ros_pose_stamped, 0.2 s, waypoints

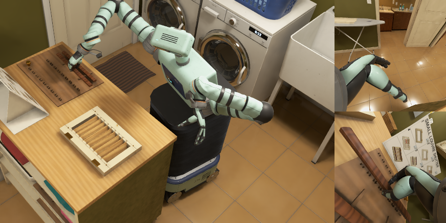R 544 -351 87, 5 -26 -96, 98 18 0, 7, tips 13 26 104, 13 53 105, 5 37 56. L 370 397 255, 72 2 -69, 26 -93 25, 81, tips 13 10 103, 18 -89 104, 3 -89 105. Base. Camera 1101 1128 1505, -43 -52 -74, -83 55 10
right_pose: {position: {x: 0.5442, y: -0.3512, z: 0.0867}, orientation: {x: 0.635, y: 0.761, z: -0.086, w: 0.101}}
right_gripper: {position: 0.0069}
right_thumb: {thumb_x: 0.0130, thumb_y: 0.0256, thumb_z: 0.1042}
right_index: {index_x: 0.0128, index_y: 0.0533, index_z: 0.1049}
right_middle: {middle_x: 0.0054, middle_y: 0.0369, middle_z: 0.0563}
left_pose: {position: {x: 0.3702, y: 0.3971, z: 0.2555}, orientation: {x: 0.903, y: 0.172, z: 0.388, w: 0.063}}
left_gripper: {position: 0.0806}
left_thumb: {thumb_x: 0.0127, thumb_y: 0.0103, thumb_z: 0.1033}
left_index: {index_x: 0.0178, index_y: -0.0890, index_z: 0.1043}
left_middle: {middle_x: 0.0034, middle_y: -0.0895, middle_z: 0.1053}
base: {forward: 0.0000, left: 0.0000, turn_left: 0.000}

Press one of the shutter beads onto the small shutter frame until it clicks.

right_pose: {position: {x: 0.5609, y: -0.2992, z: 0.0859}, orientation: {x: 0.635, y: 0.761, z: -0.084, w: 0.101}}
right_gripper: {position: 0.0000}
right_thumb: {thumb_x: 0.0139, thumb_y: 0.0363, thumb_z: 0.1012}
right_index: {index_x: 0.0141, index_y: 0.0434, index_z: 0.1019}
right_middle: {middle_x: 0.0054, middle_y: 0.0369, middle_z: 0.0546}
left_pose: {position: {x: 0.3706, y: 0.3974, z: 0.2553}, orientation: {x: 0.903, y: 0.173, z: 0.388, w: 0.065}}
base: {forward: 0.0000, left: 0.0002, turn_left: 0.000}
